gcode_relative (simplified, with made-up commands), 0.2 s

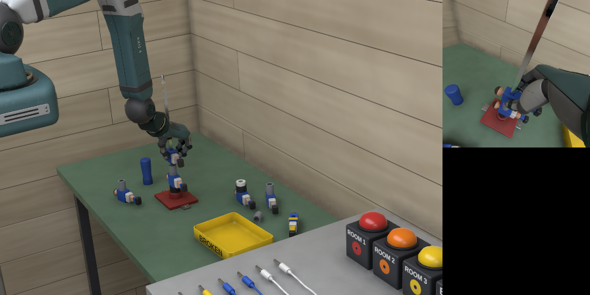R 539 255 843, 2 40 -92, 100 -6 0, 17, tips 15 29 124, 22 61 126, 5 61 125. Base. Camera -279 -1469 1600, 46 81 -37, 85 -52 -8

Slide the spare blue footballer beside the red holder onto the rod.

G91 G1 X0.0 Y0.0 Z-9.2 A0.0 B0.0 C0.0 S2.3
